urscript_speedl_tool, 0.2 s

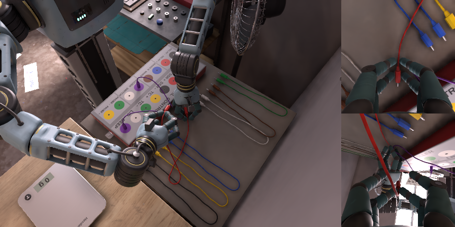R -42 612 326, 30 50 81, -95 16 26, 44, tips 19 -30 131, 19 30 131, -19 9 126, -19 -8 126. L 30 731 408, 4 98 -20, -99 0 -16, 5, tips 19 10 131, 19 -11 131, -19 -16 132, -19 14 132. Base. Camera 751, -3 87 49, 100 4 0

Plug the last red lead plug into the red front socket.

speedl(in_tool([0.000, 0.000, 0.000, 0.00, 0.00, 0.00]), a=5) # right
rq_move(155) # right
set_thumb([0.000, 0.000, 0.000]) # right
set_index([0.000, 0.000, 0.000]) # right
set_middle([0.000, 0.000, 0.000]) # right
set_ring([0.000, 0.000, 0.000]) # right
speedl(in_tool([0.000, 0.000, 0.000, 0.00, 0.00, 0.00]), a=5) # left
rq_move(255) # left
set_thumb([0.000, -0.013, 0.000]) # left
set_index([0.000, 0.013, 0.000]) # left
set_middle([0.000, 0.007, -0.001]) # left
set_ring([0.000, -0.008, -0.002]) # left
set_base([0.000, 0.000, 0.00])
